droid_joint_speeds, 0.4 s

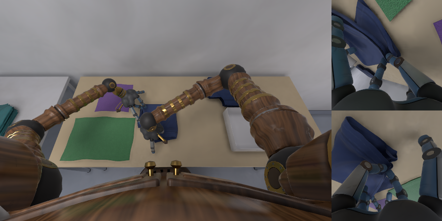R joints 13 67 -122 117 48 -79 27, 380 71 855, 11 0 -99, 1 100 0, 1, tips 0 -12 175, 115 0 177, 0 8 174, -116 0 177. L joints 63 56 -108 94 88 -61 -61, 588 152 849, -7 -58 -81, -5 81 -58, 0, tips 0 9 183, 136 0 166, 0 -10 184, -137 0 165. Torso joints 480. Base. Camera 101 0 1705, 47 -2 -88, -3 -100 0

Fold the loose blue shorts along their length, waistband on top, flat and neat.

[0.00, 0.00, 0.00, 0.00, 0.00, 0.00, 0.00, 1.00, 0.000, 0.000, 0.000, 0.000, 0.000, 0.000, 0.000, 0.000, 0.000, 0.000, 0.000, 0.000, -0.04, 0.00, 0.04, -0.06, 0.02, -0.01, -0.03, 1.00, 0.000, 0.000, 0.000, 0.003, 0.000, -0.002, 0.000, 0.000, 0.000, -0.002, 0.000, -0.001, 0.000, 0.000, 0.000, 0.000]
